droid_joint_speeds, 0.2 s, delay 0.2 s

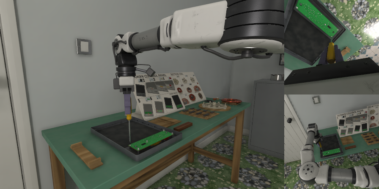R joints -57 97 89 91 83 91 118, 780 105 156, 0 -1 -100, -46 89 -1, 19. Torso joints 606. Base. Camera 529 595 299, 36 -92 -16, -93 -37 -2

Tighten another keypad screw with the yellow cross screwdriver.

[-0.01, -0.03, -0.04, 0.02, 0.03, 0.01, 0.93, 0.92, 0.000, 0.000, 0.000, 0.00]
